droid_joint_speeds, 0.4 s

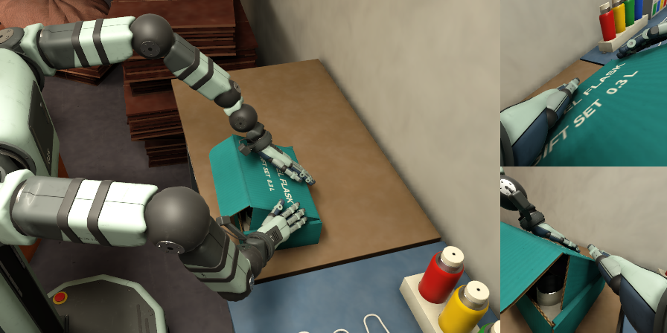R joints 103 24 6 91 -49 9 -25, 545 -118 835, 0 70 -71, 96 20 20, 24, tips 47 87 63, 23 120 81, 3 127 87, -15 121 82. L joints 104 -12 -3 68 -25 1 15, 614 7 809, -14 -38 -91, -97 24 5, 25, tips 47 -87 63, 23 -120 81, 4 -129 86, -15 -123 81. Torso joints 715. Base. Camera 336 -740 1673, 19 68 -71, 97 -25 1

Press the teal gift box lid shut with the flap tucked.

[0.77, -0.21, -0.03, 0.66, 0.67, 0.12, 0.46, 0.69, 0.000, 0.000, 0.000, 0.000, 0.000, 0.000, 0.000, 0.007, -0.006, 0.000, 0.000, 0.000, -0.01, 0.01, 0.01, -0.05, -0.01, -0.14, 0.04, 0.69, 0.000, 0.000, 0.000, 0.000, 0.000, 0.000, 0.000, 0.000, 0.000, 0.000, -0.004, -0.004, 0.000, 0.000, 0.000, 0.000]
